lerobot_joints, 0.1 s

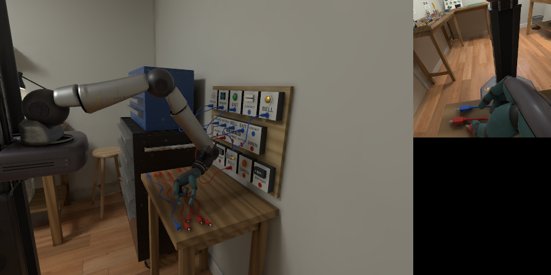R joints 10 75 9 67 149 -91 47, 455 -164 60, -22 -68 -70, -94 34 -3, 11, tips 15 28 124, 15 65 125, 6 43 74, -10 40 66, -22 40 59. Torso joints 729. Base. Camera 200 -785 456, 46 86 -23, 89 -46 4
{"j1.pos": 10.5, "j2.pos": 75.3, "j3.pos": 8.5, "j4.pos": 67.3, "j5.pos": 148.8, "j6.pos": -90.8, "j7.pos": 47.2, "grip.pos": 11, "thumb_x.pos": 14.8, "thumb_y.pos": 28.4, "thumb_z.pos": 124.0, "index_x.pos": 15.1, "index_y.pos": 65.4, "index_z.pos": 125.4, "middle_x.pos": 6.1, "middle_y.pos": 43.5, "middle_z.pos": 74.0, "ring_x.pos": -9.7, "ring_y.pos": 40.0, "ring_z.pos": 65.9, "little_x.pos": -21.8, "little_y.pos": 39.5, "little_z.pos": 59.1, "t1.pos": 729.3, "forward.pos": 0.0, "left.pos": 0.0, "turn_left.pos": 0.0}

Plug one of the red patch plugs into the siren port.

{"j1.pos": 12.5, "j2.pos": 83.1, "j3.pos": 11.5, "j4.pos": 52.4, "j5.pos": 150.6, "j6.pos": -100.4, "j7.pos": 48.2, "grip.pos": 11, "thumb_x.pos": 14.9, "thumb_y.pos": 28.6, "thumb_z.pos": 124.0, "index_x.pos": 14.9, "index_y.pos": 65.7, "index_z.pos": 125.7, "middle_x.pos": 5.7, "middle_y.pos": 43.6, "middle_z.pos": 74.2, "ring_x.pos": -9.7, "ring_y.pos": 39.9, "ring_z.pos": 65.7, "little_x.pos": -21.6, "little_y.pos": 39.6, "little_z.pos": 58.6, "t1.pos": 729.8, "forward.pos": 0.1, "left.pos": 0.0, "turn_left.pos": 0.0}
